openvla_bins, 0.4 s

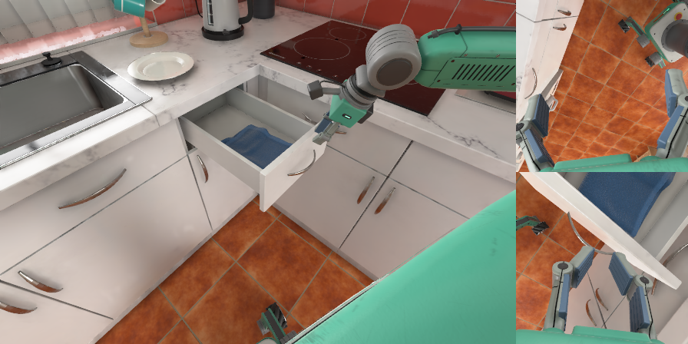R 150 -91 549, -30 43 85, 28 -82 50, 21. L -440 42 141, 0 65 76, 100 2 -2, 116. Base. Camera 1259, 0 -65 -76

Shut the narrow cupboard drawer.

145 176 149 124 143 186 19 128 128 128 128 128 128 254 128 128 128
